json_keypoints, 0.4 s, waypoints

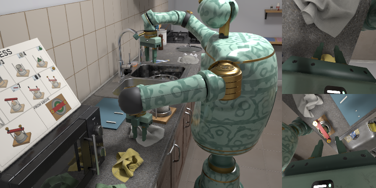R 379 -251 327, 0 1 -100, 83 -56 0, 40. L 377 91 62, 2 0 -100, -96 29 -2, 35. Base. Camera 128 1126 726, 20 -90 -39, -98 -21 -4
{"right": {"points": [379.4, -251.6, 447.2, 354.3, -234.1, 327.4, 404.1, -267.7, 327.1]}, "left": {"points": [374.9, 90.8, 182.3, 350.6, 99.3, 61.9, 403.5, 83.0, 62.8]}, "base": [0.0, 0.0, 0.000]}

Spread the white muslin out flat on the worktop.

{"right": {"points": [379.3, -251.3, 447.4, 354.2, -233.8, 327.5, 404.0, -267.3, 327.2]}, "left": {"points": [360.7, 54.8, 162.7, 340.4, 71.4, 42.4, 384.7, 38.2, 43.0]}, "base": [0.0, -0.1, 0.000]}
